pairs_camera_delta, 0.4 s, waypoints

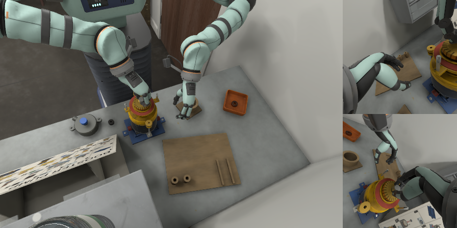R -95 -48 614, -8 45 89, 73 64 -26, 11, tips 11 27 104, 19 50 105, 5 50 105. L 22 -17 672, -38 50 78, -30 -86 41, 41, tips 12 -12 104, 20 -66 105, 5 -65 106. Base. Camera 760, 8 -45 -89

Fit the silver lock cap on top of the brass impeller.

R: position x=+0 y=+3 z=+6 grip=-11 thumb thumb_x=+2 thumb_y=+11 thumb_z=-3 index index_x=-1 index_y=-8 index_z=-3 middle middle_x=+0 middle_y=-4 middle_z=-2 | L: position x=+0 y=+0 z=+0 grip=+1 thumb thumb_x=+0 thumb_y=+0 thumb_z=+0 index index_x=+0 index_y=+0 index_z=+0 middle middle_x=+0 middle_y=-1 middle_z=+0 | base forward=+0 left=+0 turn_left=+0.0
